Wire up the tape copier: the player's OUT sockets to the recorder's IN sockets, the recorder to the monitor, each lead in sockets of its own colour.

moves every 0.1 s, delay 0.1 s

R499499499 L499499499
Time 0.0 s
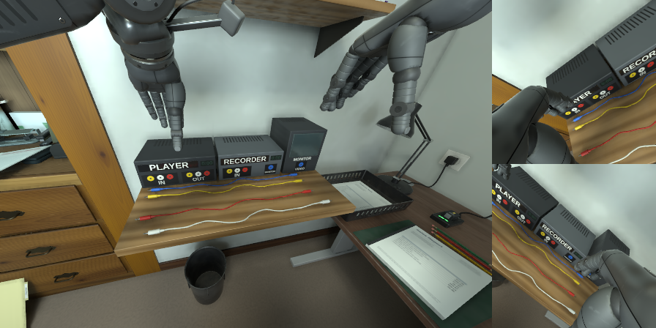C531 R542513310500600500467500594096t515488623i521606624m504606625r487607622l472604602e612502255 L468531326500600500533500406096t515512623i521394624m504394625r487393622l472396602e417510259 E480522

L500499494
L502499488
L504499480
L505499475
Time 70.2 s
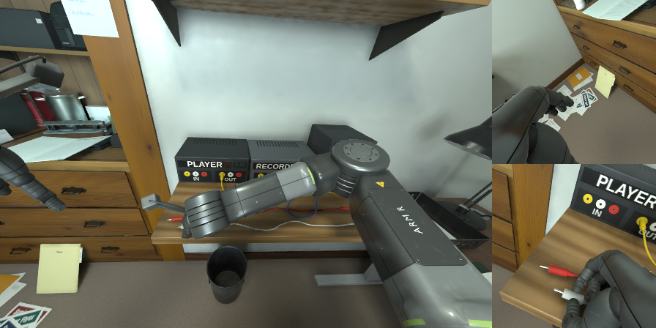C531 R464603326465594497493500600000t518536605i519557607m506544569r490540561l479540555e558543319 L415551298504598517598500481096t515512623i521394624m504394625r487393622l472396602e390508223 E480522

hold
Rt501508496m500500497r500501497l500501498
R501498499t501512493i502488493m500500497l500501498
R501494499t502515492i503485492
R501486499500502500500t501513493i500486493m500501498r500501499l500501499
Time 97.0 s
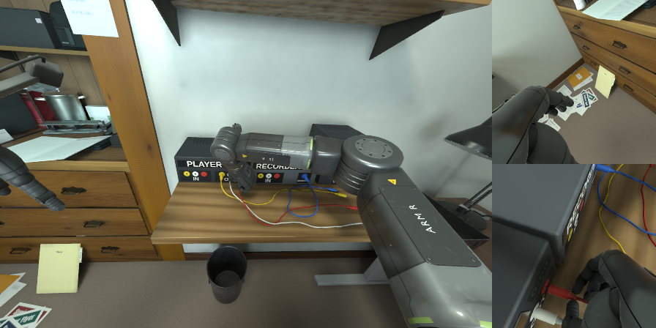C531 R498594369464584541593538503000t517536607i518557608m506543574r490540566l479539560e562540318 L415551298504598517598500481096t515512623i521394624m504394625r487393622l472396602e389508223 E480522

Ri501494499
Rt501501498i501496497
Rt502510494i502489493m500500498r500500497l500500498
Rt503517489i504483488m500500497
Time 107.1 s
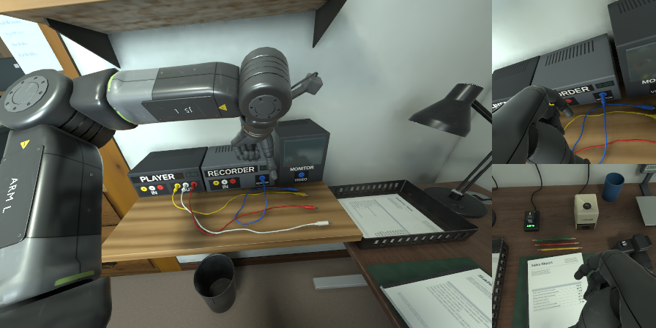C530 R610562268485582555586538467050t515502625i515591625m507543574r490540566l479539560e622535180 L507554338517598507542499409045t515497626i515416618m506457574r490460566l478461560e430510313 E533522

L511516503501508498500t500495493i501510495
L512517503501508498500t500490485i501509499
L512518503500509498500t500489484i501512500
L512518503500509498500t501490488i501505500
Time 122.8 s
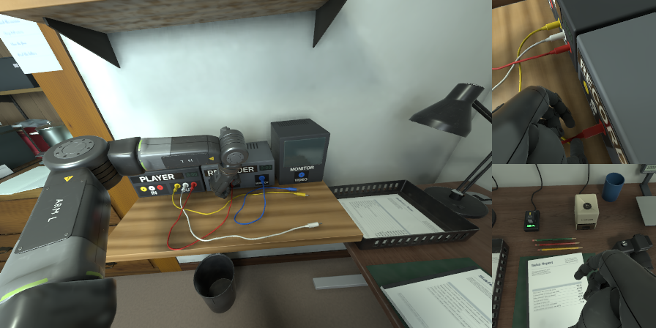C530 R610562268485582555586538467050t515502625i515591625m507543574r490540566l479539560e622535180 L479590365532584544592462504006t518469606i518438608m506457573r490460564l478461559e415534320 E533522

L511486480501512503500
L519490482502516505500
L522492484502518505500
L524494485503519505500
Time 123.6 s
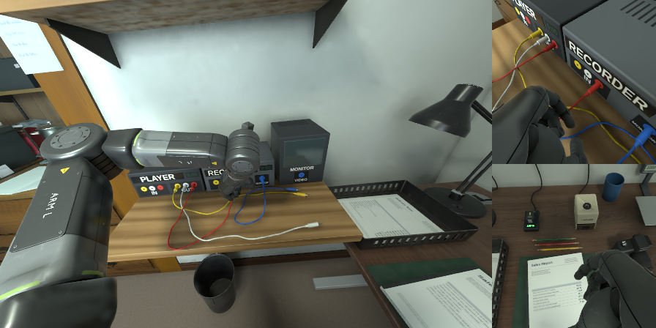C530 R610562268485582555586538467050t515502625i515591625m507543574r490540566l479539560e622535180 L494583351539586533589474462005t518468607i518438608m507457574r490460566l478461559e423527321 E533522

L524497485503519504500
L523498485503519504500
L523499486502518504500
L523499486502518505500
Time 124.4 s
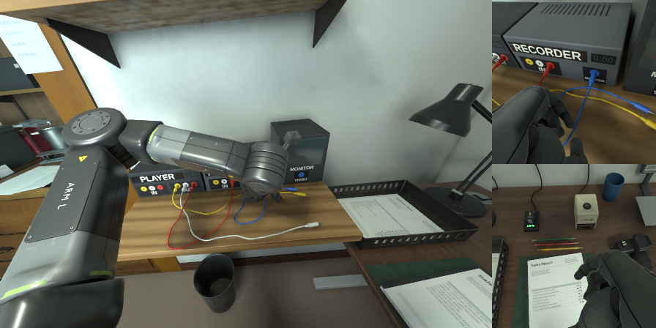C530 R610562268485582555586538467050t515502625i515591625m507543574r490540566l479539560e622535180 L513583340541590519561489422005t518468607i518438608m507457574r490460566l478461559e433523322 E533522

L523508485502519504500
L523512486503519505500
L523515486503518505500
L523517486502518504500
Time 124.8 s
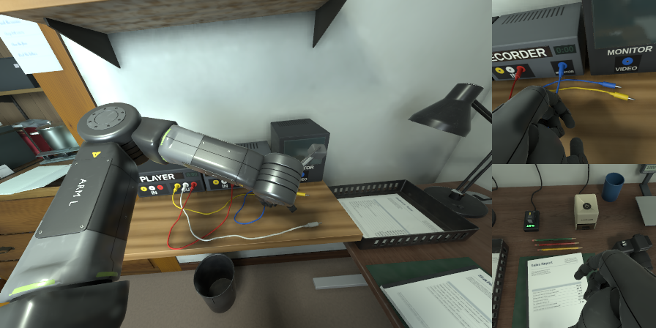C530 R610562268485582555586538467050t515502625i515591625m507543574r490540566l479539560e622535180 L523587334538592511539495408005t518468607i518438608m507457574r490460566l478461559e440523323 E533522

L521517487502517504500
L516513490502514503500
L511509493501509502500
L505504496
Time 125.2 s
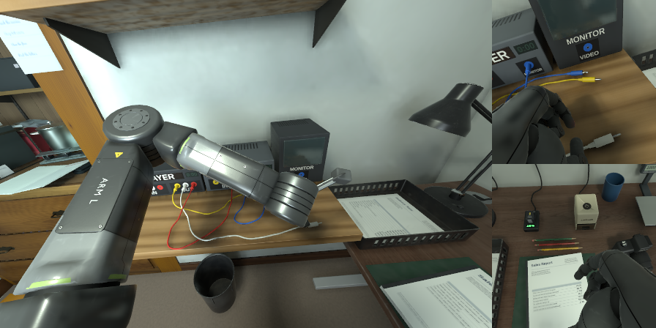C530 R610562268485582555586538467050t515502625i515591625m507543574r490540566l479539560e622535180 L531593329534594505516500401005t518468607i518438608m507457574r490460566l478461559e447525325 E533522

L500501499500501500500
hold
hold
hold
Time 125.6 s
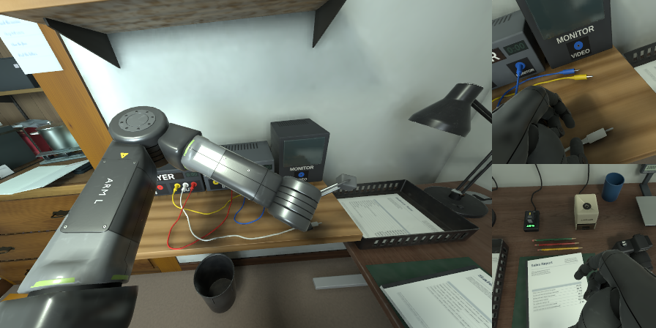C530 R610562268485582555586538467050t515502625i515591625m507543574r490540566l479539560e622535180 L533595328534594504513500401005t518468607i518438608m507457574r490460566l478461559e449526325 E533522

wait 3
L498498499
hold
hold
L499499500
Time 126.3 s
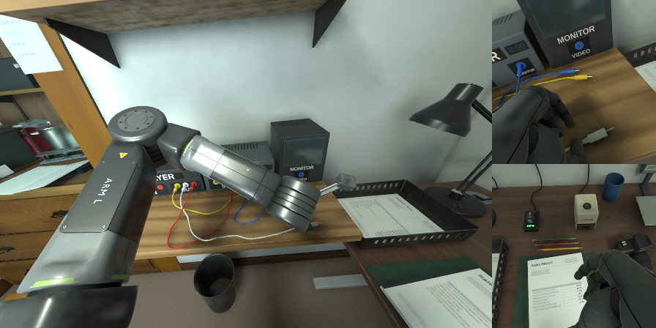C530 R610562268485582555586538467050t515502625i515591625m507543574r490540566l479539560e622535180 L532595328534594504513500401005t518468607i518438608m507457574r490460566l478461559e449525325 E533522

hold
L506503500
L514509500e519500500
L517514500e523504501
L513516500501499500500
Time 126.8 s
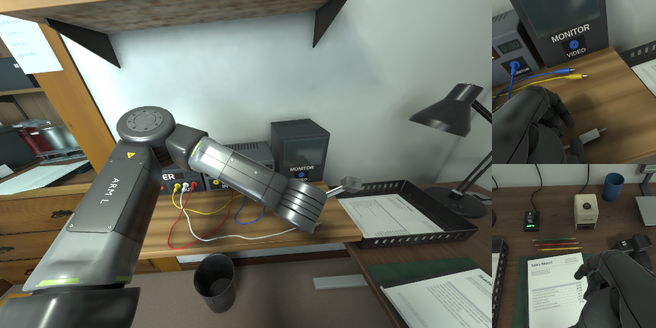C530 R610562268485582555586538467050t515502625i515591625m507543574r490540566l479539560e622535180 L536597328534594504513500401005t518468607i518438608m507457574r490460566l478461559e452526325 E533522

L507516500
L502512499
L499507499
L498502500
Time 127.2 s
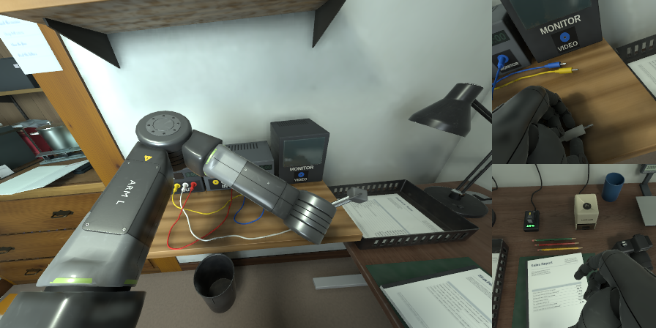C530 R610562268485582555586538467050t515502625i515591625m507543574r490540566l479539560e622535180 L539603328534594505514501401005t518468606i518438608m507457574r490460566l478461559e458529326 E533522

L498501500
Lt499500500
Li500501500
Lt499496500i500505500
hold
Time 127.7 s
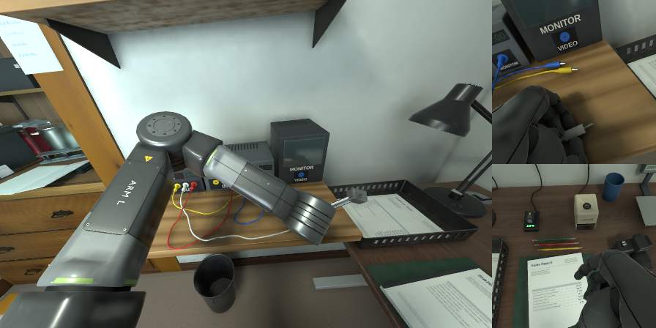C530 R610562268485582555586538467050t515502625i515591625m507543574r490540566l479539560e622535180 L539603328534594505514501401004t518468606i518439608m507457574r490460566l478461559e458529326 E533522

Li501505500
Lt500501500i500501500
Lt500498498i501504498m500500499r500500499l501500499
Lt500494497i501507496m500500497r500500497l501500497
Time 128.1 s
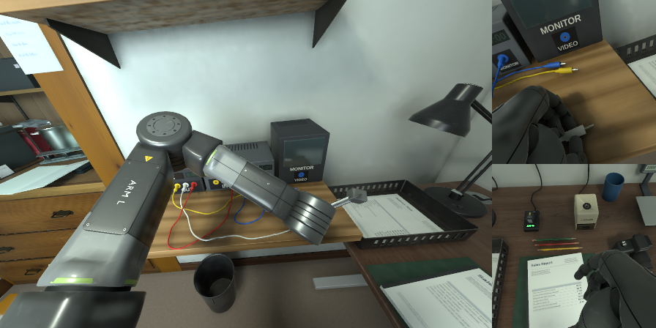C530 R610562268485582555586538467050t515502625i515591625m507543574r490540566l479539560e622535180 L539603328534594505514501401001t518466606i519442608m507457574r490460565l479461559e458529326 E533522

Lt501492496i502508496
Lt501491496i502508496m500500497r500500497l501500497
Lm500500497r500500497
Lm500500497l500500498
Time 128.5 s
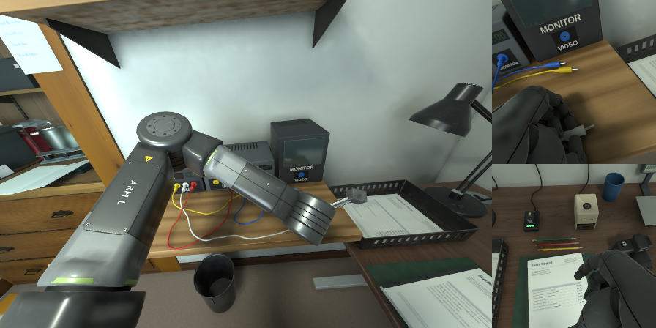C530 R610562268485582555586538467050t515502625i515591625m507543574r490540566l479539560e622535180 L539603328534594505514501401000t518465605i520443607m507457570r490460562l479461556e458529326 E533522

Li500508496m500500497r500500497l500500498
hold
Lm500500497r500499497l500499498
hold
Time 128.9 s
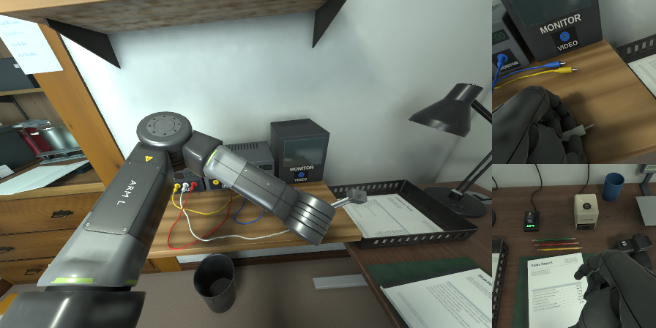C530 R610562268485582555586538467050t515502625i515591625m507543574r490540566l479539560e622535180 L539603328534594505514501401000t518464605i519443607m507457567r491460559l479461554e458529326 E533522

L498498500t501488494i502511494m500499498
L499494499t502485492i503514492m500499498r499499499l500499499
L498487499499499499500t502486493i503513493
L498478498499496499500t501490495i502509495m500499498r499499499l500499499
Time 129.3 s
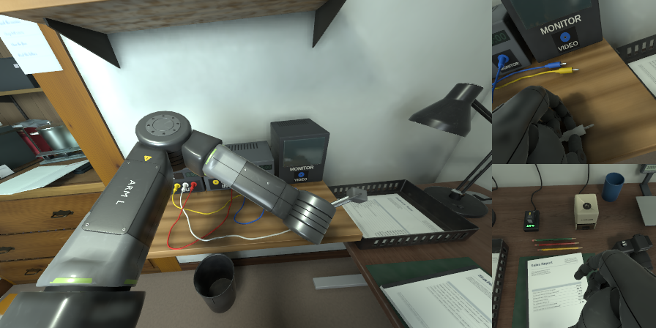C530 R610562268485582555586538467050t515502625i515591625m507543574r490540566l479539560e622535180 L539602328534594505514500401000t518464605i519444607m507456564r490459557l479459552e458529326 E533522

L493475499498492498500t500493497i501507497r500499499l500499499
L484479501497487497500
L473484505496484497500r500499499
L467488507496483497500t501493497
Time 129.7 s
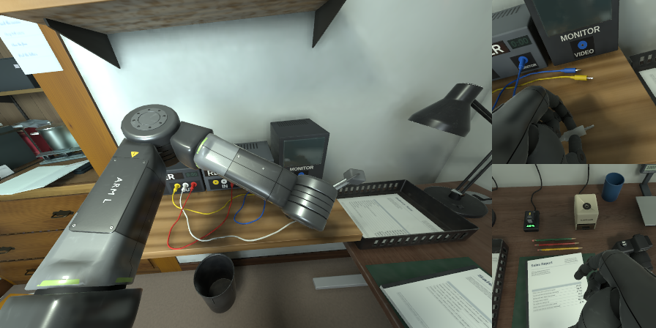C530 R610562268485582555586538467050t515502625i515591625m507543574r490540566l479539560e622535180 L535594328536593507527496404000t518464606i518443608m507455562r490458556l478458551e455525325 E533522

L463488509495481496500e471495497
L463489509495481496500
L463489509495481496500t501492496i502508495
L463490509495481496500
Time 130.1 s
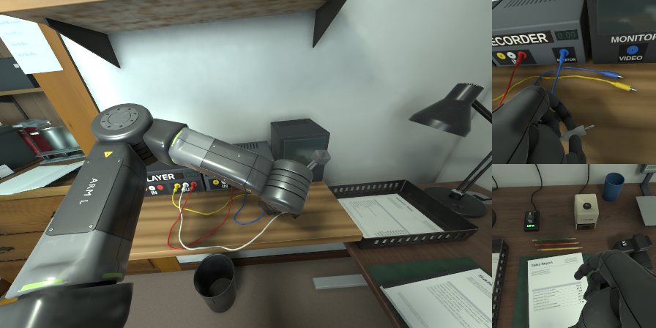C530 R610562268485582555586538467050t515502625i515591625m507543574r490540566l479539560e622535180 L519589332539591511553487417000t518464606i519443608m507455562r490457556l478458551e440524324 E533522

L463491511495481496500t501493497i501507496
L461493513495481497500
L460495514495481497500
L458498516496481496500e465508491
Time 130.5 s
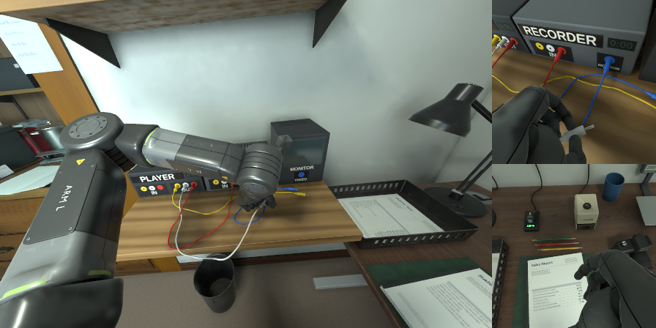C530 R610562268485582555586538467050t515502625i515591625m507543574r490540566l479539560e622535180 L504586338541590515573478435000t518464606i518443608m507455562r490457556l478458551e426527322 E533522

L456500518496480496500e463511490
L455502520495481496500
L453504521495481497500
L453505522495481497500
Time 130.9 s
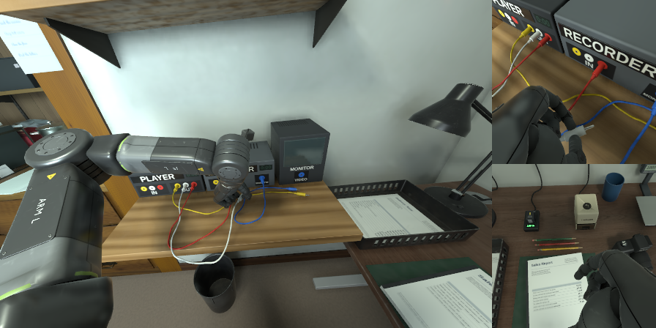C530 R610562268485582555586538467050t515502625i515591625m507543574r490540566l479539560e622535180 L485587346541589520586469459000t518464606i518443608m507455562r490457556l478458551e411534317 E533522

L459506521496482497500t501492496i501508496
L469508521497485497500i501507496
L481510520497488498500
L491512519498491498500t501493497
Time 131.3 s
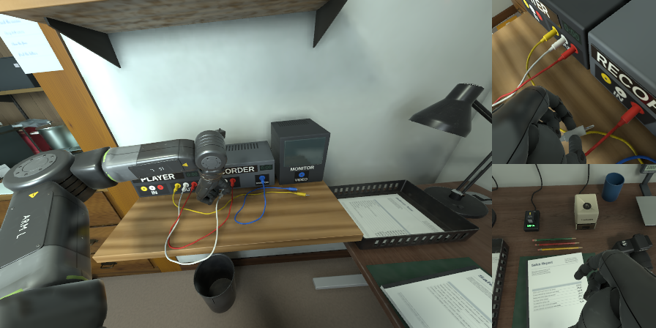C530 R610561268485582555586538467050t515502625i515591625m507543574r490540566l479539560e623535180 L473590354540588524591464478000t518464606i518443608m507455562r490457556l478458551e404540314 E533522

L497511515499493499500e505498503
L500506508e503498502
Le502498501
hold
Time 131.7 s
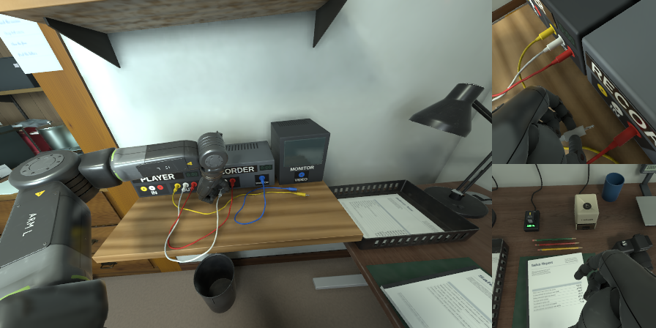C530 R610562268485582555586538467050t515502625i515591625m507543574r490540566l479539560e622535180 L471594360540588525592463486000t518464606i518443608m507455562r490457556l478458551e404540315 E533522

hold
hold
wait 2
L501498498
hold
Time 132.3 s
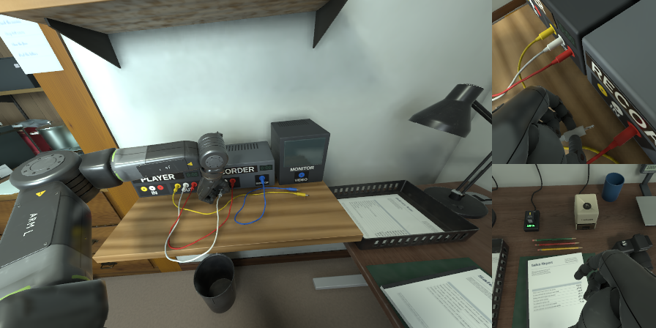C530 R610562268485582555586538467050t515502625i515591625m507543574r490540566l479539560e622535180 L472594360540588526592463486000t518464606i518443608m507455562r490457556l478458551e404540315 E533522

hold
L499499499
hold
L499499500
L500499503500496500500
L501500508500492500500
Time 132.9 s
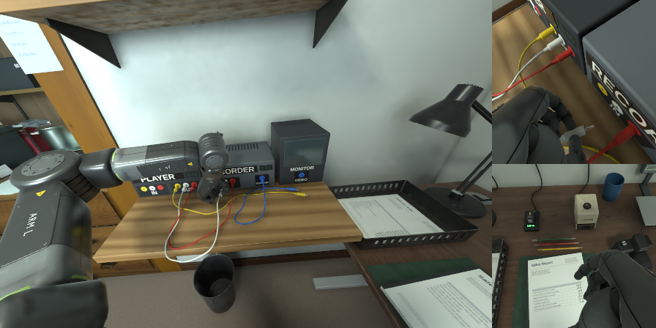C530 R610562268485582555586538467050t515502625i515591625m507543574r490540566l479539560e622535180 L472594359540588525592463486000t518464606i518443608m507455562r490457556l478458551e404540315 E533522

L502500512500490500500
L502500513500489500500
L501499512501489500500
L501499510501490500500
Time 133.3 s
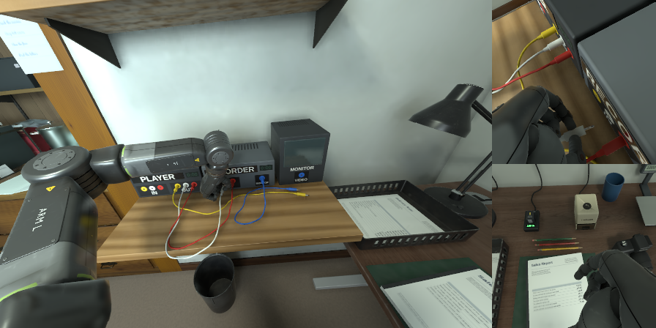C530 R610562268485582555586538467050t515502625i515591625m507543574r490540566l479539560e622535180 L472594365535588531593463500000t518464606i518443608m507455562r490457556l478458551e410539318 E533522

L500499506501494500500
L500499502
hold
hold
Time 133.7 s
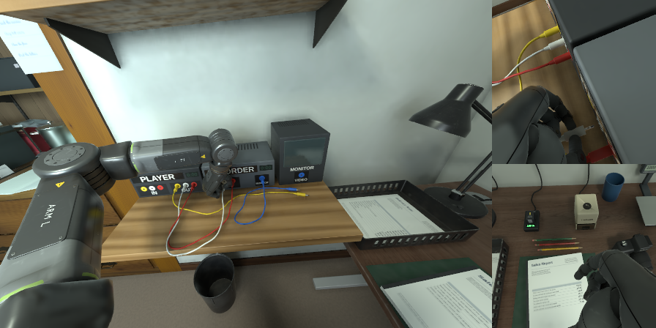C530 R610562268485582555586538467050t515502625i515591625m507543574r490540566l479539560e622535180 L472595367533588534593463506000t518464606i518443608m507455562r490457556l478458551e411538319 E533522

L500499502500499500500
L500498505
L500498507
L499499507500500499500
L499499507
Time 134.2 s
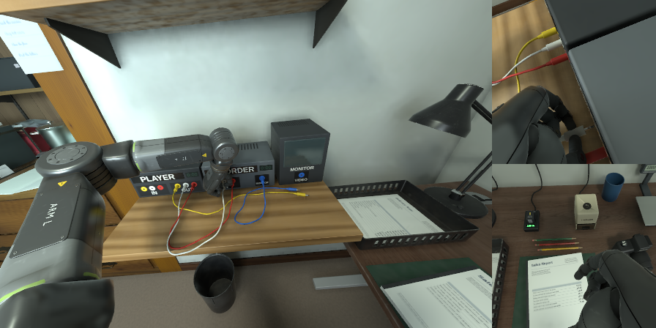C530 R610562268485582555586538467050t515502625i515591625m507543574r490540566l479539560e622535180 L473594369533588534593463507000t518464606i518443608m507455562r490457556l478458551e412538320 E533522

L499499507
Lt502492496
Lt503490495i502509494m500500501
Lt503489494i502511493
